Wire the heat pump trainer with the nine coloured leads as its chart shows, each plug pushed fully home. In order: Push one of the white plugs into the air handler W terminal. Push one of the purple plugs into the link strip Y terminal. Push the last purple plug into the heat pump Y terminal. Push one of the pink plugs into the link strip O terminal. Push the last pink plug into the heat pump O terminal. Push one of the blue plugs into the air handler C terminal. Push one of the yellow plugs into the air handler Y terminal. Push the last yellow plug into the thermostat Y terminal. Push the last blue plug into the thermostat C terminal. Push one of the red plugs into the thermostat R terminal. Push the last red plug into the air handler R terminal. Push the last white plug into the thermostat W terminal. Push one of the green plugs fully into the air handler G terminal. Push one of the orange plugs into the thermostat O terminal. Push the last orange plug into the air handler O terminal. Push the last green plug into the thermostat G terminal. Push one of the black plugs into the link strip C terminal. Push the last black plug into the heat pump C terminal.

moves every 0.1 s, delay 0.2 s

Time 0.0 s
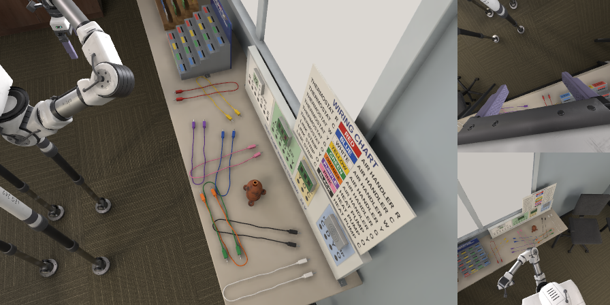C558 R372684474500600501488499599110e423658408

hold
B502498500
B506493500
B512487500
B519480500
B525474500
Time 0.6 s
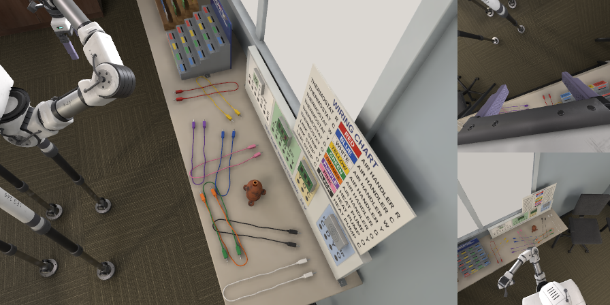C558 R373684473500600500488500599110e425658407

B529469500
B533465500
B536462501
B537461501
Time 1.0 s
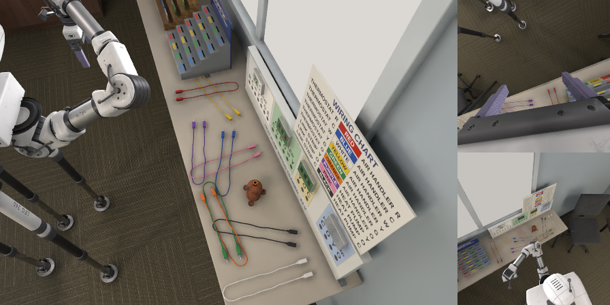C558 R386684462500600500488499599110e436658398

B537460500
B537461500
B536462500
B533465500
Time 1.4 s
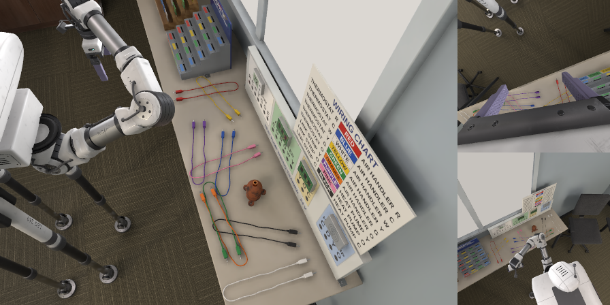C558 R402684449500600501488499599110e454658383

B529469500
B525474500
B520479500
B514485500
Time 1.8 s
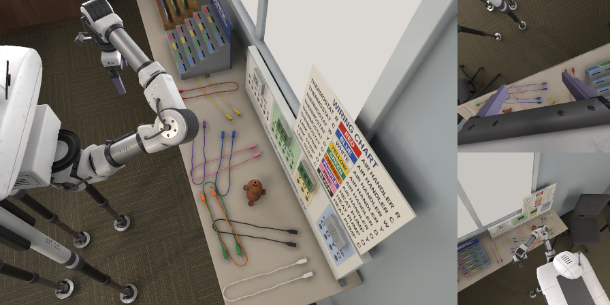C558 R420684434499600501488499599110e471658370

B507492500
hold
hold
hold
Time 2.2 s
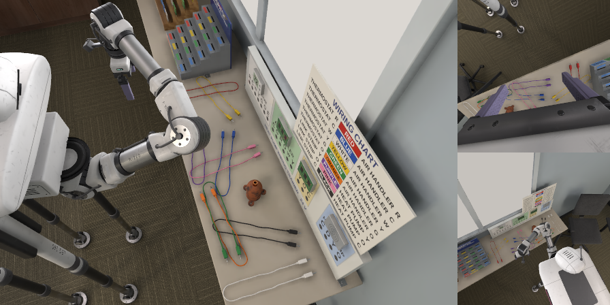C558 R426684429499600501488499599110e478658364

hold
hold
hold
R505502496500503501460
R512505490499507502460
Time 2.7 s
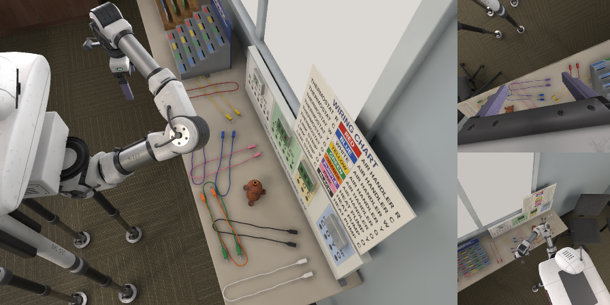C558 R426684430500600501488499599110e478658364

R520509484499512503460
R525512479500516504500
R528513476500518505460
R529513476500518505460e499510451
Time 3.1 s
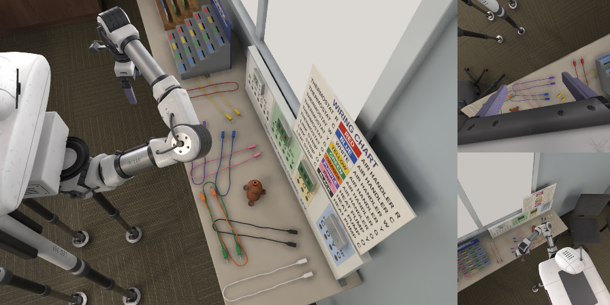C558 R431686426497600500498500600106e480661357

R530513477501518505460e492504446
R530512476501519504469e492509450
R530513475501519504500e493517456
R530514476502518504500e486510454
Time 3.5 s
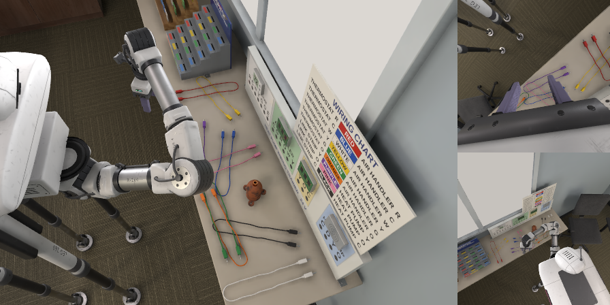C558 R444692416489599503526500597049e480667336

R530513476502518504500e480503453
R530512476502519504500e481508457
R530513476503519504500
R531514476503518504500
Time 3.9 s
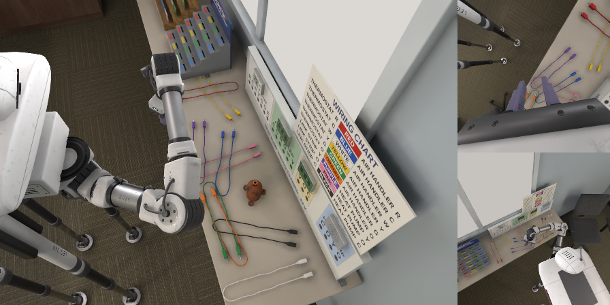C558 R457698405485598509552500586032e474671315

R531513475503518503500
R531513475504518502500
R531513476504519502500
R531513476504519503500
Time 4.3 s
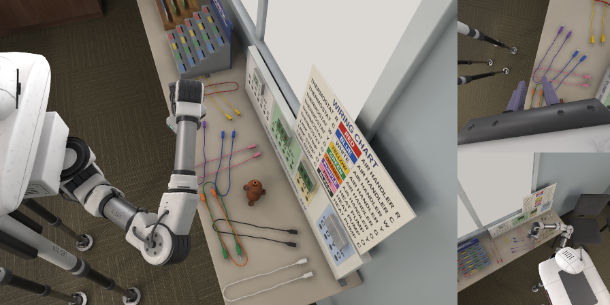C558 R469703395482597517571501570032e467679300

R530513475504518502500
R530513475504518501500
R531513475504518501500
R531513475504518502500
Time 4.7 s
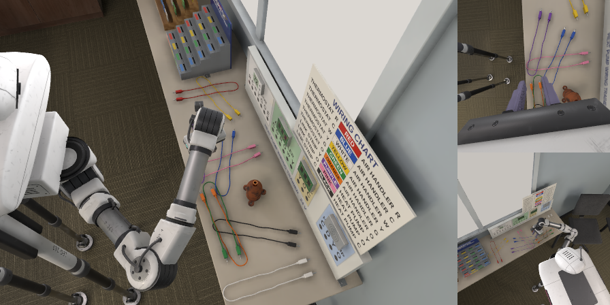C558 R484710383485594529590500544032e459687289

R531513475505519501500
R531513474505519500500
R531513474505519500500
R531513475505518500500
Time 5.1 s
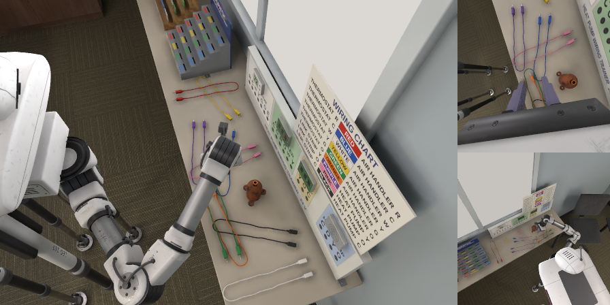C558 R498716372493592539598500518032e452694282

R531513475504518499500
R531513474504519499500
R531513474505519499500
R531514474505518498500
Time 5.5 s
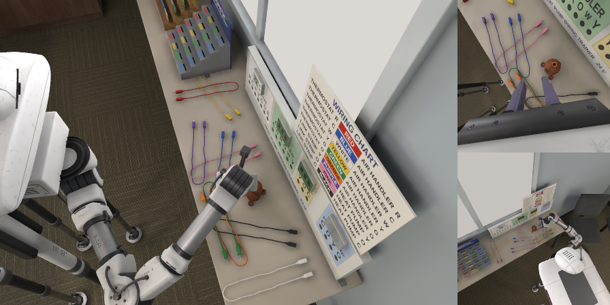C558 R512722361505589546599500490032e445700278

R531513474504518498500
R530513473504519498500
R530513474504519497500
R531513474504519497500
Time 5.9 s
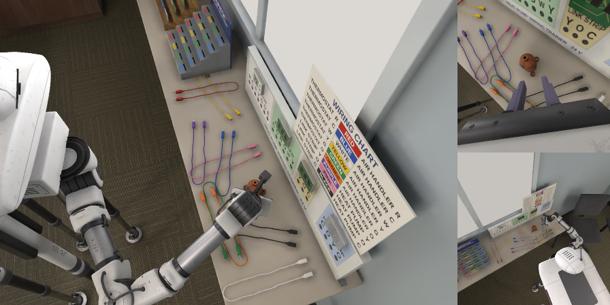C558 R525727349520585549593500462032e441706275

R531513473504519497500
R530513473503518496500
R530513473503518496500
R530513474503519496500
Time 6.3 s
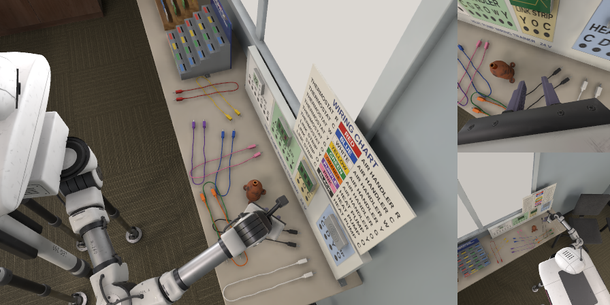C558 R539733337536581546578501438032e438710274

R530513474503519496500
R530513474503519495500
R530515474502518495500
R528519476502517495500
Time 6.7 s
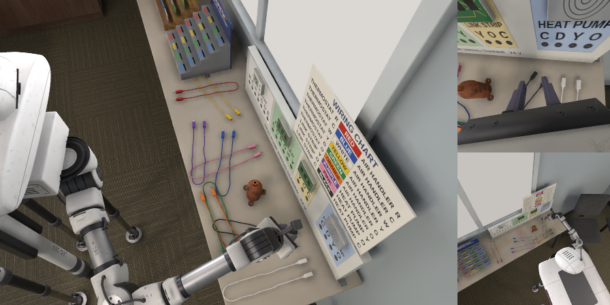C558 R552739325553576538558500418032e438714275

R522525481501514496500
R515531487501510497500
R509530493
R503526498500502500500
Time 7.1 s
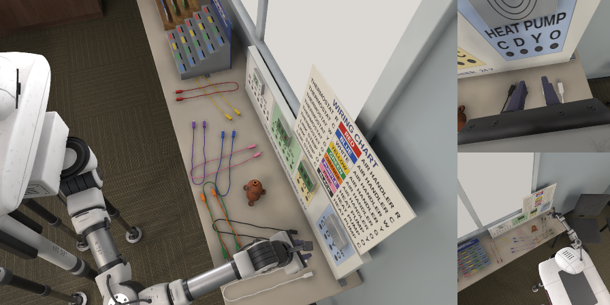C558 R563748315565572525536500407032e439718277

R500516500
R500507500
hold
R500500500
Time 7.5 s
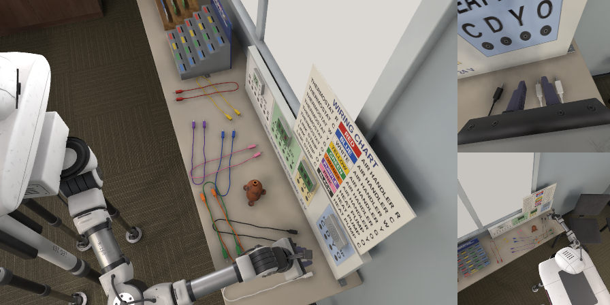C558 R566759313567571522531500405032e439724278

hold
hold
R496506497500502500500
R492511493500503500500
R494511494
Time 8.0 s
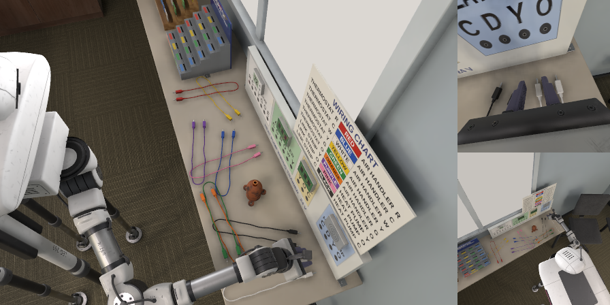C558 R566760313567571522531500405032e439724278

R497507498500501500500
R499504500
hold
hold
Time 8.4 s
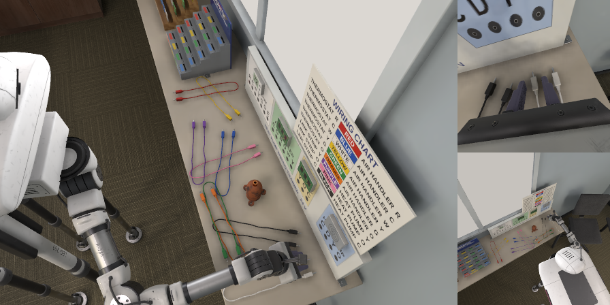C558 R563764311568571520528500404032e436726277

R500500499500500500468
hold
R500500500
hold
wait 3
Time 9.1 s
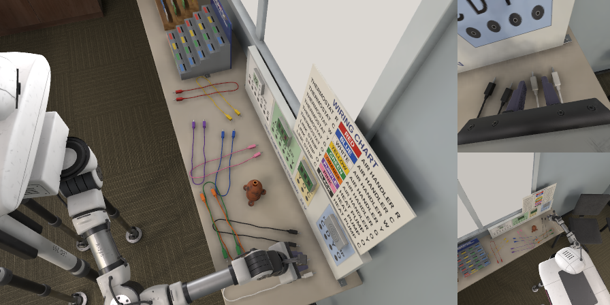C558 R563764311568571520528500404032e436727277

hold
hold
hold
hold
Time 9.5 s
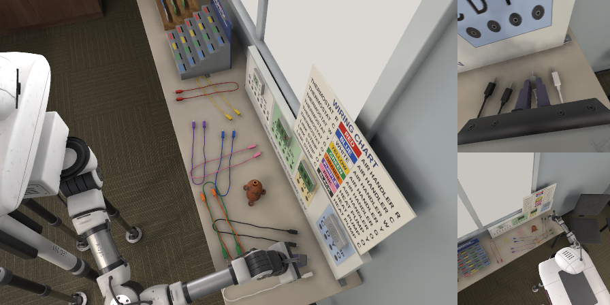C558 R563764311568571520528500404011e436727277

hold
R500494500
R500487500
R498476499500500499500
R496466499
R493456498500500498500
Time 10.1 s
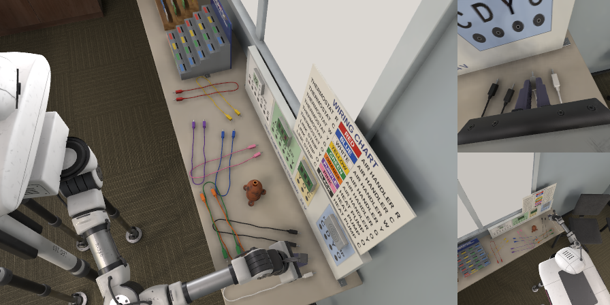C558 R563760311568571520528500404011e437725277

R491452498501499498500
R490449497501499498500
R490448496501499497500
R489448497501499497500
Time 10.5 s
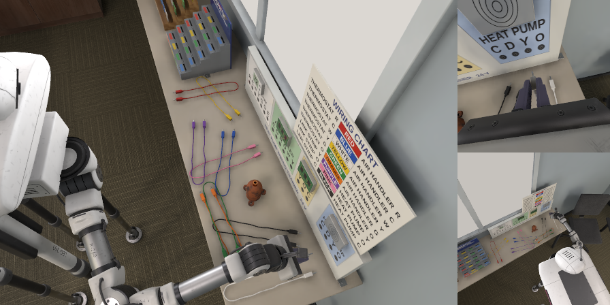C558 R560740310570568521529500404011e434718274

R489448497501499497500
R489448497501500497500
R489448497501500497500
R490448497501499497500
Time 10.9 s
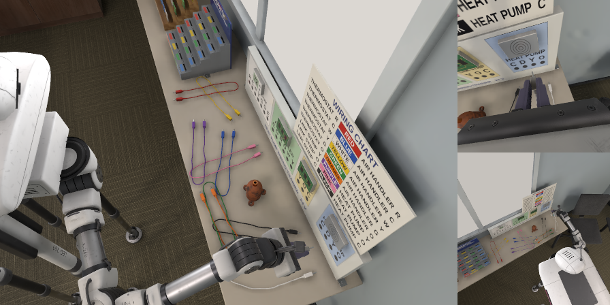C558 R556720309572565522530500404011e431708271

R490449497501499497500
R489448497501500497500
R489448497501500497500
R490448497501499497500
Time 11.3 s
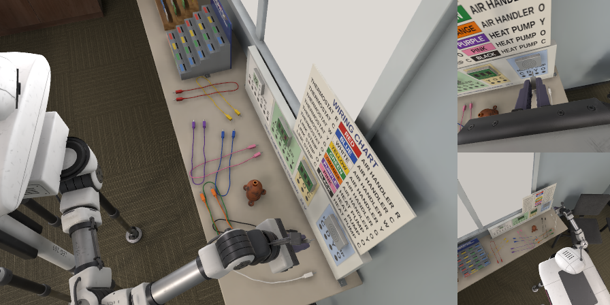C558 R550694307575561524530500405011e429698269

R490448496501499497500
R489448497
R489448497501500497500
R489448497501500497500
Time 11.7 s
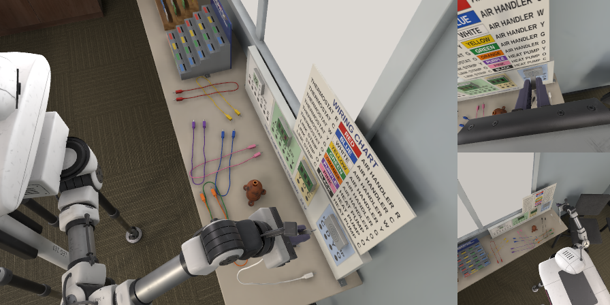C558 R546674306578558525531500405011e428688270

R490448496501499497500
R490447497501499497500
R489448497501500497500
R490449497501500497500
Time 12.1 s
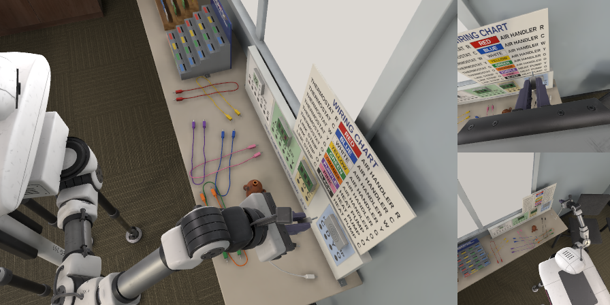C558 R541648304580554527532500405011e428677272

R491451497501500497500
R494460499500500498500
R496470499
R499482500500500499500
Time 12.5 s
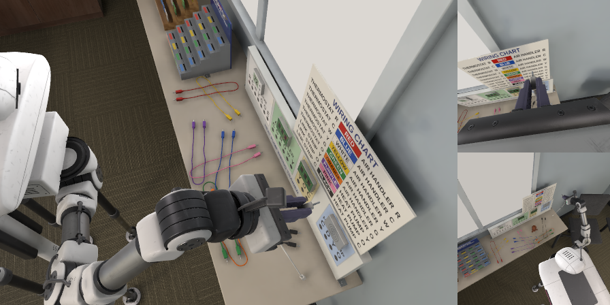C558 R536627303582550528532500405011e429665276

R500492500
hold
hold
hold
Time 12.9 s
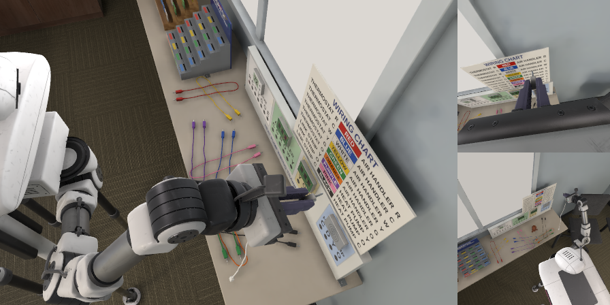C558 R536620303582550528532500405011e430659280

hold
hold
hold
hold
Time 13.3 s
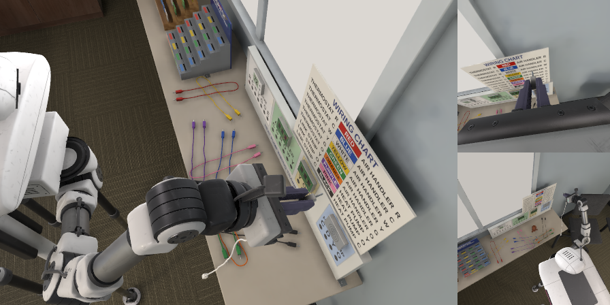C558 R536620303582550528532500405011e430659280

hold
hold
hold
hold
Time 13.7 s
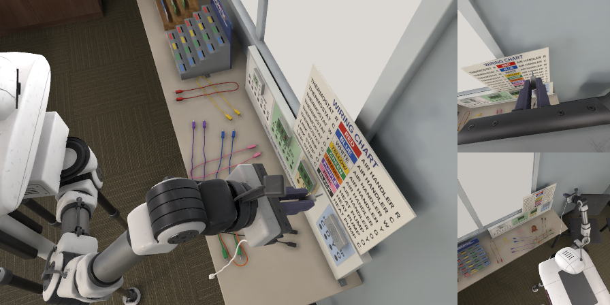C558 R536620303582550528532500405011e430659279

hold
hold
hold
hold
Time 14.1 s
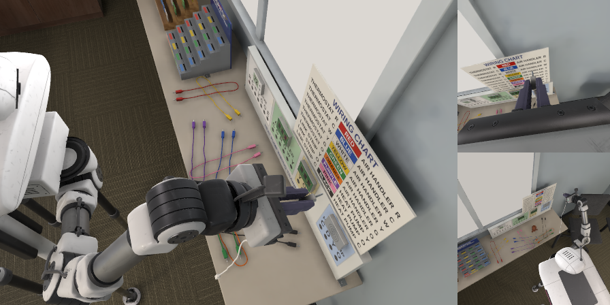C558 R536620303582550528532500405011e430659279

hold
hold
hold
hold
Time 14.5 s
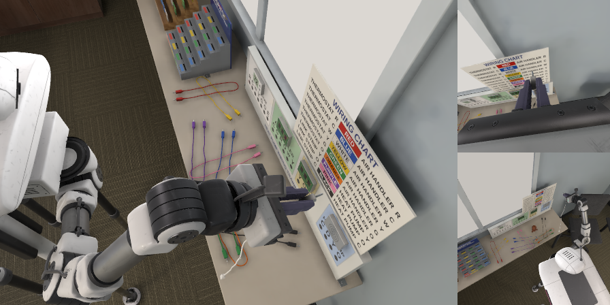C558 R536620303582550528532500405011e430659279

hold
hold
hold
hold
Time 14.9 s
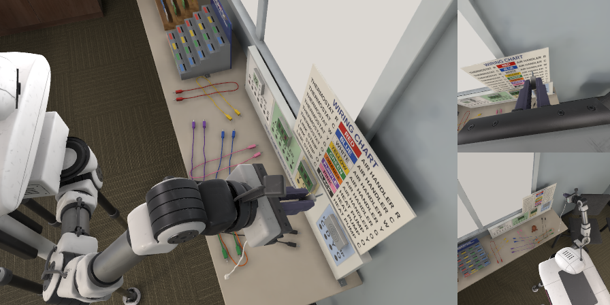C558 R536620303582550528532500405011e430659279

hold
hold
hold
hold
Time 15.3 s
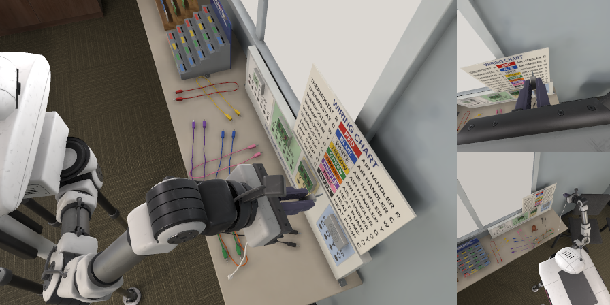C558 R536620303582550528532500405011e430659279

hold
hold
hold
hold
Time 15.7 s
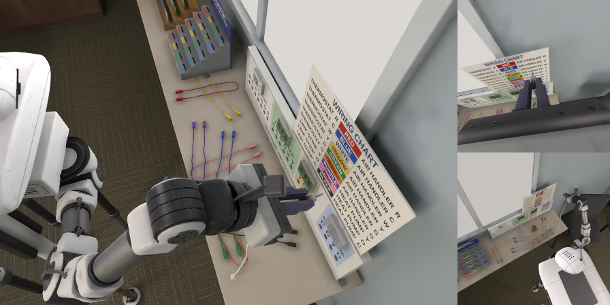C558 R536620303582550528532500405011e430659279

hold
hold
hold
hold
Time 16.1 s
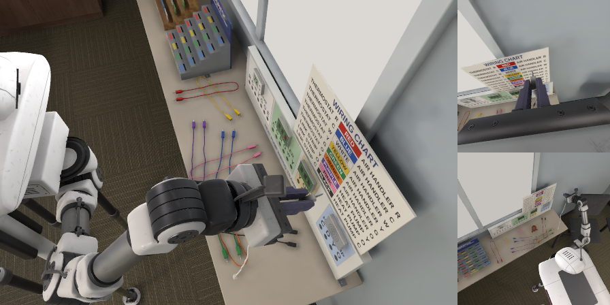C558 R536620303582550528532500405011e430659279

hold
hold
hold
hold
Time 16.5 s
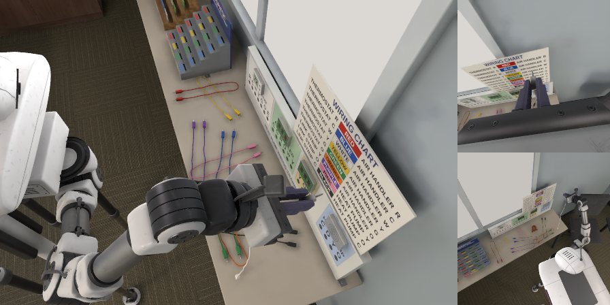C558 R536620303582550528532500405011e430659279

hold
hold
hold
hold
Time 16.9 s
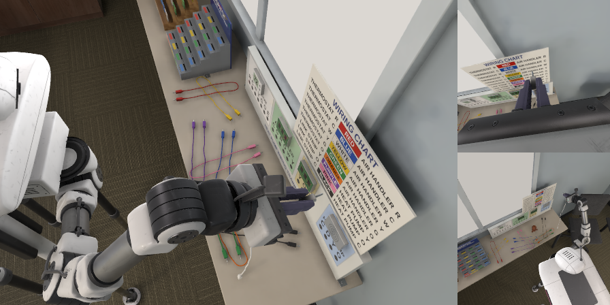C558 R536620303582550528532500405011e430659279

hold
hold
hold
hold
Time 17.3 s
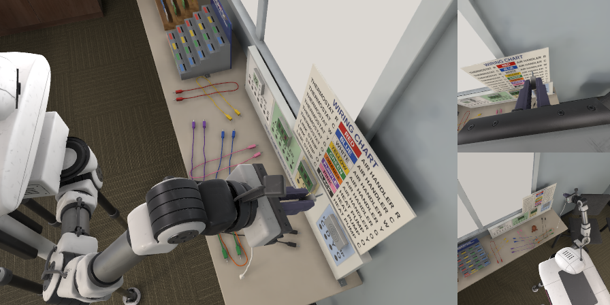C558 R536620303582550528532500405011e430659279

hold
hold
hold
hold
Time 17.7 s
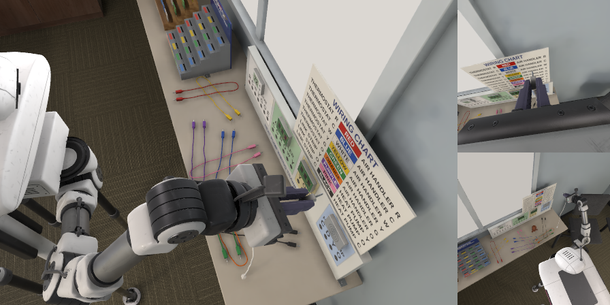C558 R536620303582550528532500405011e430659279

hold
hold
hold
hold
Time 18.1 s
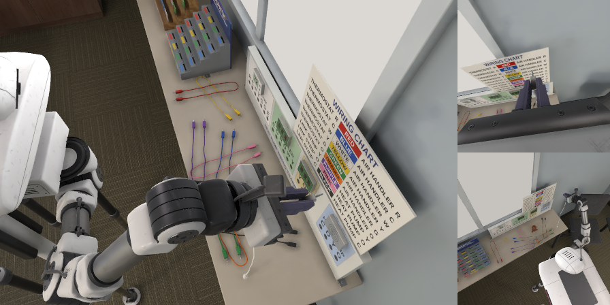C558 R536620303582550528532500405011e430659279

hold
hold
hold
hold
